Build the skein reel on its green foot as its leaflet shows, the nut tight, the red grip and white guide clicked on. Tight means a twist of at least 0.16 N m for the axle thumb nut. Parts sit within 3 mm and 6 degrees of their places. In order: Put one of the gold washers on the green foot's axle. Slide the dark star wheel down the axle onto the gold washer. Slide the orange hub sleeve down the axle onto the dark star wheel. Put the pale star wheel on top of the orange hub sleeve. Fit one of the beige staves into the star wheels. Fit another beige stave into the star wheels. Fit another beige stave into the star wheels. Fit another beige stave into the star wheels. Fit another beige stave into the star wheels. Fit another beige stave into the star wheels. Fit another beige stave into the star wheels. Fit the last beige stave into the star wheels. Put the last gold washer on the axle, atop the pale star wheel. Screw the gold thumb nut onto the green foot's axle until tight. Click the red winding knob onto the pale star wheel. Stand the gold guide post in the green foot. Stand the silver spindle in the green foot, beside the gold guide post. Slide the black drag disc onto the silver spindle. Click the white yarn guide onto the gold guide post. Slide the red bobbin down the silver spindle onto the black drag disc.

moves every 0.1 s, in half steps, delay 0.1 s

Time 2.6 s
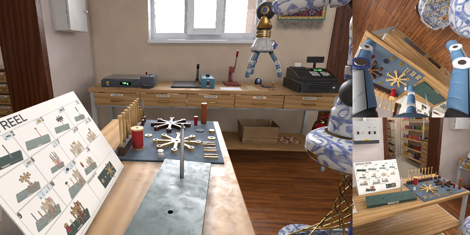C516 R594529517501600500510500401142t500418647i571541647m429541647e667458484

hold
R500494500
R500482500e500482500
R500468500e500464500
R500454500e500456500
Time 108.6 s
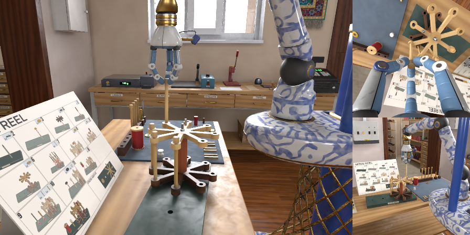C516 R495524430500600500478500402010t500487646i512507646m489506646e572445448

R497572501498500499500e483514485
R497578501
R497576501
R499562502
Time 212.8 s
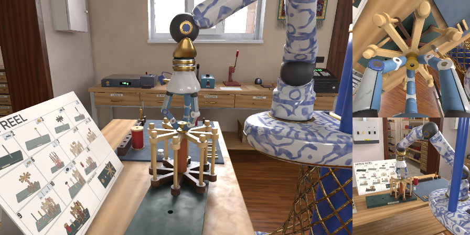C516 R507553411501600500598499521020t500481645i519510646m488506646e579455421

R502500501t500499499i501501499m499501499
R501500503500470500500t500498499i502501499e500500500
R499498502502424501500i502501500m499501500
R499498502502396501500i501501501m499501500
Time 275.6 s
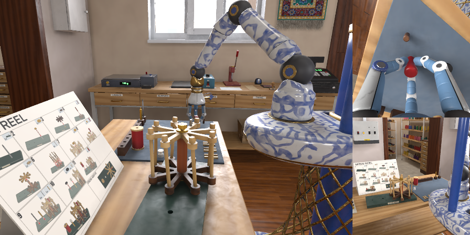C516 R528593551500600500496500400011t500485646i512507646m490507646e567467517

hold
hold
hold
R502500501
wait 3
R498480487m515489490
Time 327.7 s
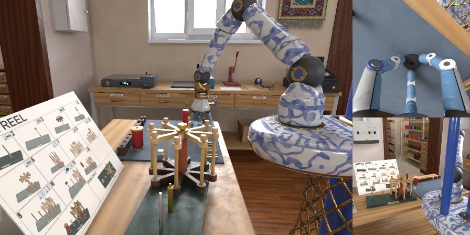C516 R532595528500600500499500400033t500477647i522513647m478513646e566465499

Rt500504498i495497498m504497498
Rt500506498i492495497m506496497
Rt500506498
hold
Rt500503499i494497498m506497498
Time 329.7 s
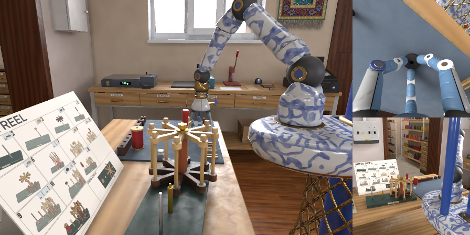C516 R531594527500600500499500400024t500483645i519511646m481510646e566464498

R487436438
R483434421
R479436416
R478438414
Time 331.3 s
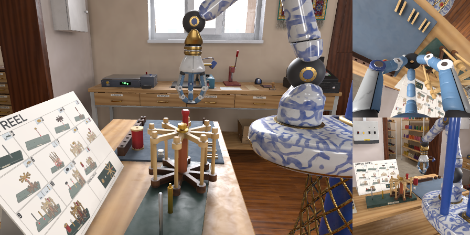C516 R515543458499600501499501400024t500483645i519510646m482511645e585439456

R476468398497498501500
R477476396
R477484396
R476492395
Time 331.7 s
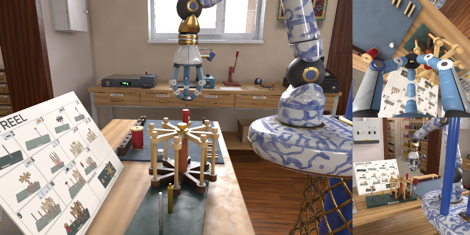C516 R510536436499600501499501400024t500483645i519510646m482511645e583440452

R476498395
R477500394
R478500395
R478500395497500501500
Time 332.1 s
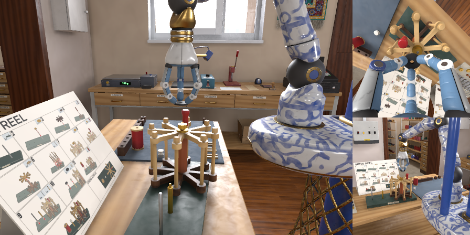C516 R505535416499600501499501400024t500483645i519510646m482511645e573443447

R476502395
R476508395
R477514396
R478524399
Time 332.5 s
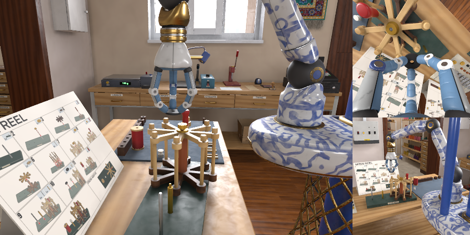C516 R499536390500600500499500400024t500483645i519510646m482511645e562451437

R477534401
R478546406
R481556410
R481564417
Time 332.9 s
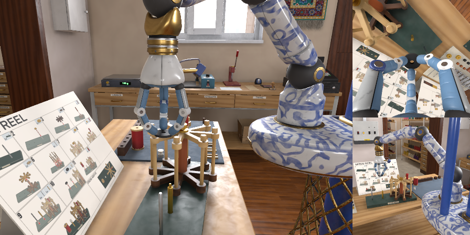C516 R495541371500600500499500400024t500483645i519510646m482511645e551463424

R480568422
R485564437
R490550456
R491530476
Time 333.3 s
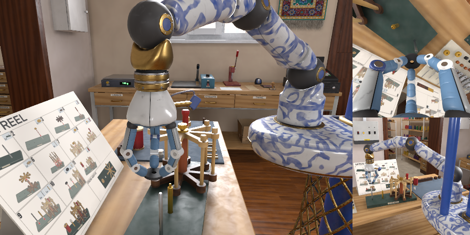C516 R491555353500600500499500400024t500483645i519510646m482511645e545480411

R496512491
R498502499
hold
R499500502
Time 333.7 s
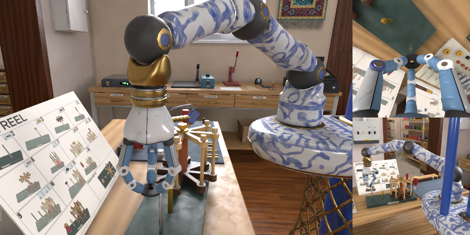C516 R490560348499600500499500400024t500483645i519510646m482511645e545484408

hold
hold
R504500505
R507502507
R510502506
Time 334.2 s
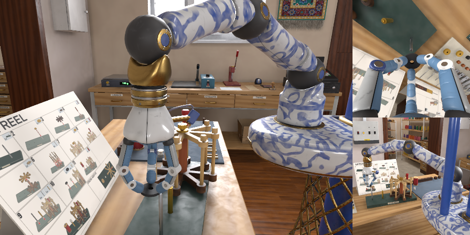C516 R490561349499600500499500400024t500483645i519510646m482511645e545483408

R508502505
R508504505
R510504506499500502500
R510502506
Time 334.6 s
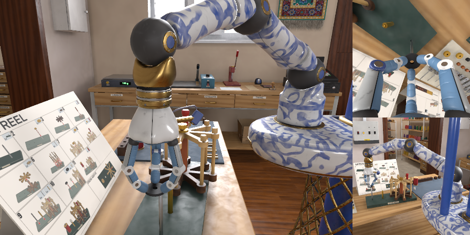C516 R492561350499600500499500400024t500483645i519510646m482511645e545481410

R507502507
R506506506
R504508505
R503508502
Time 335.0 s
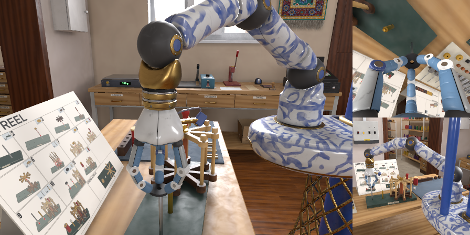C516 R494563352498600499499499400024t500483645i519510646m482511645e546478411

R502510501
R500512500
R500510500
R500510500
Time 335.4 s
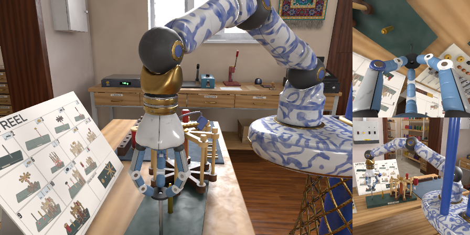C516 R494565352498600499499499400024t500483645i519510646m482511645e546478411

R500510500
hold
hold
R502502501
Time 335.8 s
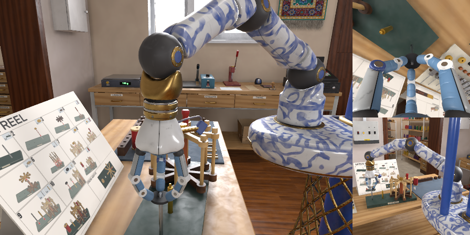C516 R494567352498600499499499400024t500483645i519510646m482511645e546479411

R502516501
R501534503
R499554502
R500568500
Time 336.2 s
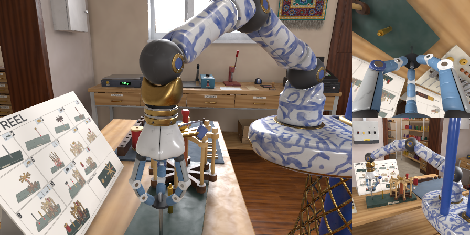C516 R494569352498600499499499400024t500483645i519510646m482511645e545480411

R502574501
R502568501
R500552500
R500536500
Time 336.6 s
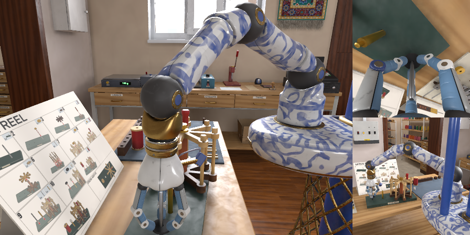C516 R494586352498600499499499400024t500483645i519510646m482511645e542487408

R500518500
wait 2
Rt500511494i483491490m516490491
Rt500501498i493497496m506497496
Rt500488501i506504500m493504500
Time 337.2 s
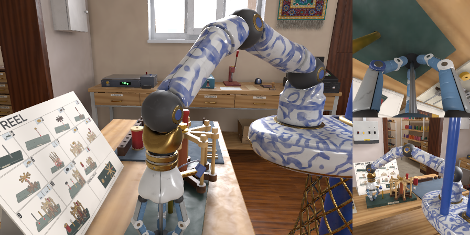C516 R494590352498600499499499400024t500482645i519510646m482510645e542490408

Rt500484502i510507501m489507501
Rt500485502i512508502m488507502
Ri507505501m493504501
Rt500498500i502502500
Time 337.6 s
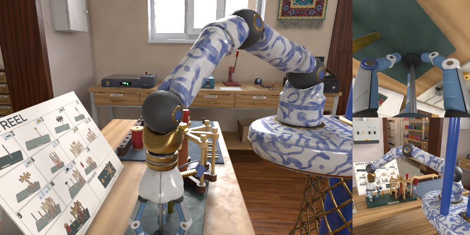C516 R494590352498600499499499400047t500468647i527515646m473516646e542490408

hold
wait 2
R500476500t500505500i496497500m504498500
R500448500
R502420501t500505500
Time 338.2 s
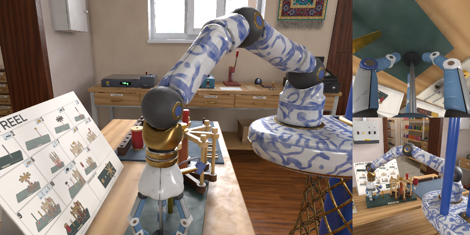C516 R494589352498600499499499400050t500467647i528517646m471517646e542489408

R500402500t500503499i497498499m502498499
R500394500t500507498i491495497m509495497
R500392504t500501500i499500500m501500500
R498394518t500504499i496498499m504498499
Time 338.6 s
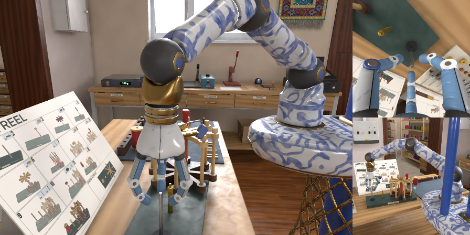C516 R494566352498600499500499400034t500475645i521512645m478513645e545479411

R497402536t500496501i504502502m497502502
R495418561t500497501
R495440584499502497500
R493462599
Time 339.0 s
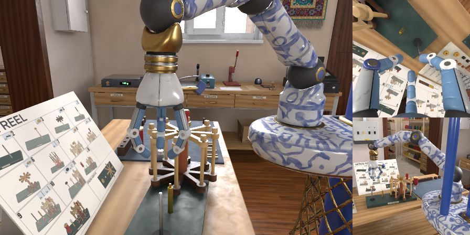C516 R494547362498600499499499400039t500472646i524514646m476514646e550468418

R491480605501502498500
R490492607
R491498610503502499500
R492500611
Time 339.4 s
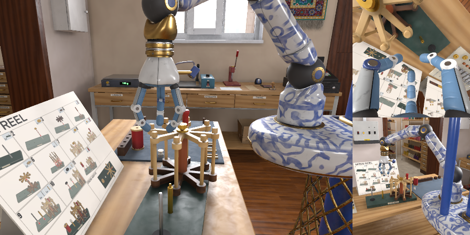C516 R492543381498600498498498400040t500472647i524514647m476514647e554458432

R492500608501502498500
R491500610
R491498610501502498500
R492498608501504498500
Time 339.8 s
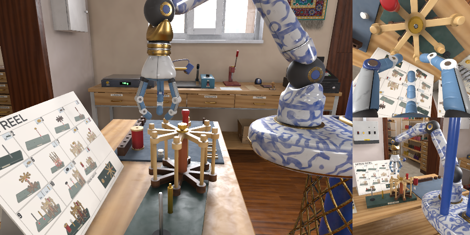C516 R490543408499600499497498400040t500472647i524514647m476514647e558452443

R492500608
R492502611503502499500
R493504609
R493514606501502498500
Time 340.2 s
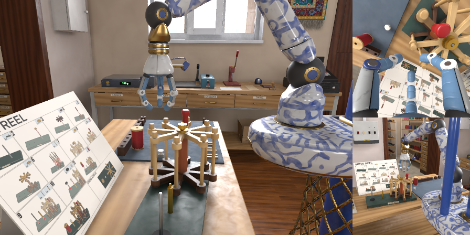C516 R489543432499600499495499400040t500472647i524514647m476514647e561450452

R492530601501502498500
R492554585
R495576568503502499500
R496592540
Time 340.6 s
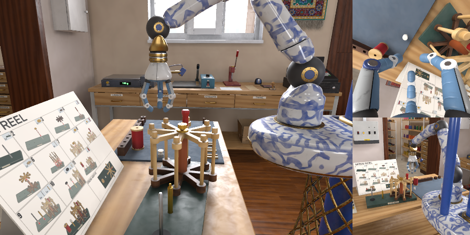C516 R488550450500600499494499400040t500472647i524514647m476514647e560451460

R498604518
R500606504
R500600500
R501582498
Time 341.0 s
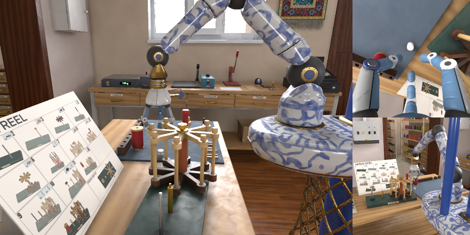C516 R487574456501600500493500400040t500472647i525514647m476514647e551459464

R501558498
R501530498
R501510498
hold
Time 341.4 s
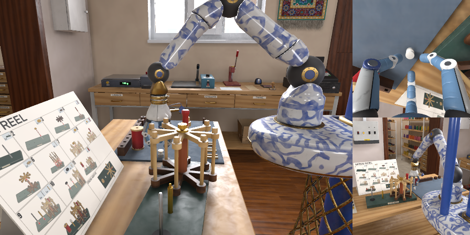C516 R487585456500600500493500400040t500472647i525514647m476514647e545465464

hold
R502516504
R506532509
R505540508
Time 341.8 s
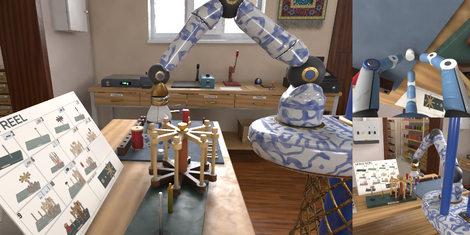C516 R488587457500600500493500400040t500472647i525514647m476514647e544466464

R502540504
R500526500
hold
hold
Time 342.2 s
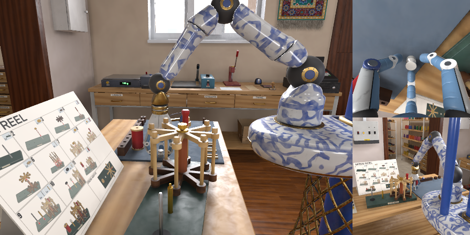C516 R488594457500600500493500400040t500472647i525514647m476514647e541470465

hold
Rt500503500i497499500m502498500
Rt500505500i495497500m504497500
Rt500505500
Rt500505500i495497500m504498500
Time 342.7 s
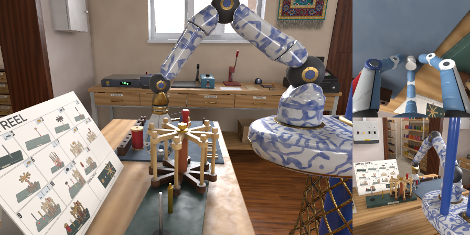C516 R488594457500600500493500400034t500475647i521512647m478513647e541470465

Rt500505500i495497500m504498500
Rt500505500i495497500m504498500
Rt500505500i495497500m504497500
Rt500505500i495497500m504497500
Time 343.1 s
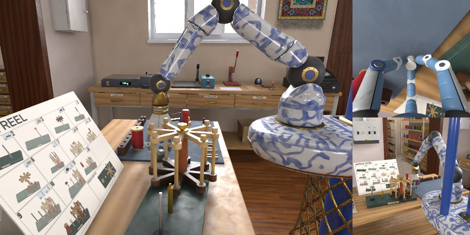C516 R488594457500600500493500400022t500482647i516509647m482510647e541470465

Rt500505500i495497500m505497500
Rt500500499i499500500m505498500
Rt500499500i500500499m505498500
Rt500506498i493496497m505498498
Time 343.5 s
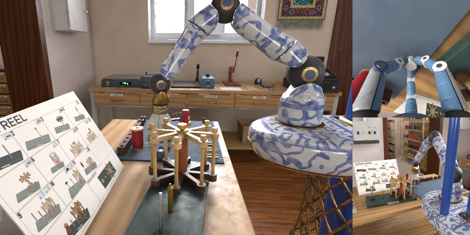C516 R488594457500600500493500400016t500484647i514508648m487507647e541470465

Rt500513495i485491492m511494493
Rt500510496i487492494m509495494
Rt500509496i488492493m510494494
Rt500510495i487491492m511494493
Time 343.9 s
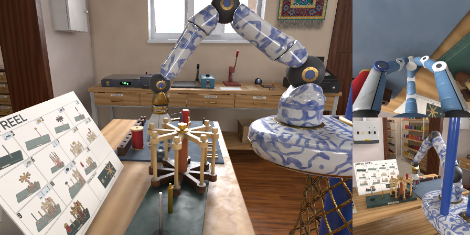C516 R488594457500600500493500400012t500486647i512508647m488507646e541470465

Rt500511495i486491492m512493493
Rt500512494i485490491m513492492
hold
R500496500i484489490m514492492
R502476497
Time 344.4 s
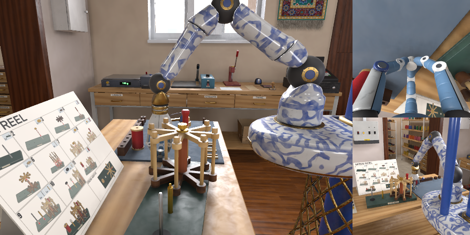C516 R488594457500600500493500400011t500486646i512508647m488507646e541470465

R501452494
R501426487500498500500
R501406479t500513494i484488490m515491491
R501396475498496499500
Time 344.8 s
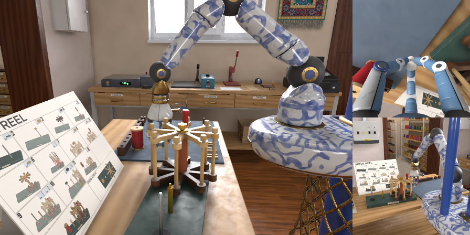C516 R488584456500600500493500400011t500486646i512507647m488507646e546464464

R504396474t500515492i482487488m517490489
R502396471501496498500t500516491i480486486m519489488
R503398464501496498500t500517491i479486486m520489487
R505404451499494497500i479486485
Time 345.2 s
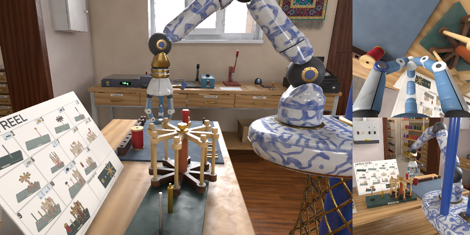C516 R489562450500600500496500400011t500487646i512507647m488506646e556454461

R508414439498492499500
R508430423498490499500
R508446411499490497500
R508466399499488497500
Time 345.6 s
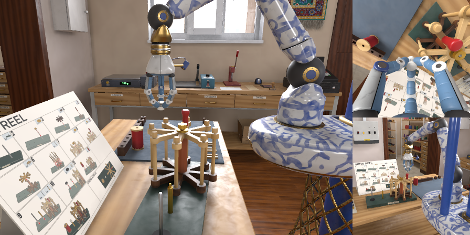C516 R490542435500600500502500400010t500487646i511507647m489506646e563449456

R511482396499486497500
R512492394498486499500t500514493i482487488m516491490
R510498393500488500500t500512494i485488491m513492492
R511504391500488500500
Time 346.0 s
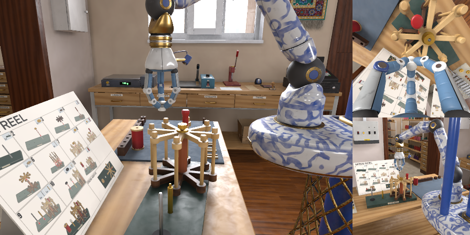C516 R492538412501600500512500401011t500487646i512507647m488506646e561450448

R511510391498486499500
R511520396498488499500i485488490
R511534403498488499500i484488489m514492491
R510552412500488500500t500515492i482487487m516491489
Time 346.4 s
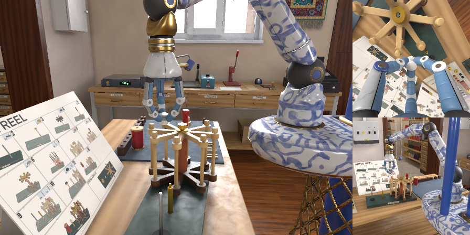C516 R495541389502600500521500402011t500486646i512507647m488506646e555455438

R508570423500490500500t500516492i480485486m518490488
R508584439499494502500t500517491i479485485m519489487
R505586454497496501500
R503572469497496501500
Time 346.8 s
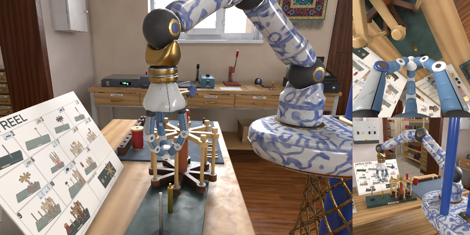C516 R496555375503600501527500404010t500487646i511507647m489506646e549464428

R501554479
R501528491499498502500
R501508498
Rt500512494i486488490m513493492
